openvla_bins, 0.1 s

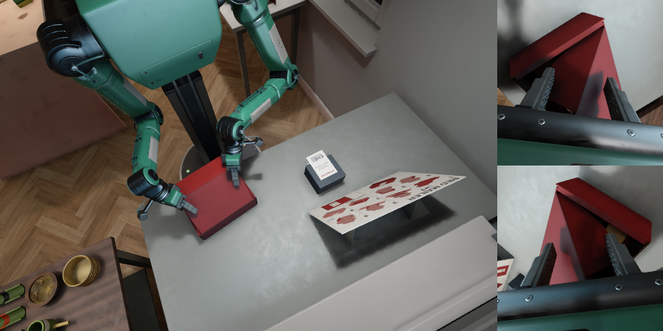R -223 157 952, 48 52 70, -80 -7 60, 64. L -43 40 989, 8 78 62, -7 63 -78, 64. Base. Camera 1049, -10 -44 -89

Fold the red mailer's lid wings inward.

128 128 128 128 128 128 148 128 128 129 128 128 128 148 128 128 128
